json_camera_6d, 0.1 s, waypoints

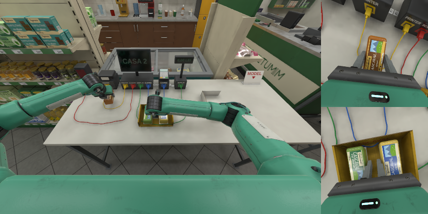R -29 43 689, -1 26 97, 100 -1 1, 15. L -359 -76 743, -9 21 97, 98 -15 12, 54. Base. Head 0 50. Camera 597, 0 -64 -77
{"right": {"position": [-0.029, 0.043, 0.689], "rotation": [-0.017, -0.966, 0.260, 1.000, -0.015, 0.011], "gripper": 0.015}, "left": {"position": [-0.359, -0.076, 0.743], "rotation": [-0.174, -0.966, 0.191, 0.981, -0.153, 0.122], "gripper": 0.054}, "base": [0.000, 0.000, 0.000], "head": [0.000, 0.872]}

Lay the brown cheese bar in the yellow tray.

{"right": {"position": [-0.029, 0.047, 0.693], "rotation": [-0.017, -0.964, 0.265, 1.000, -0.011, 0.022], "gripper": 0.055}, "left": {"position": [-0.350, -0.097, 0.713], "rotation": [-0.165, -0.967, 0.193, 0.982, -0.144, 0.119], "gripper": 0.052}, "base": [0.000, 0.000, 0.000], "head": [0.000, 0.868]}
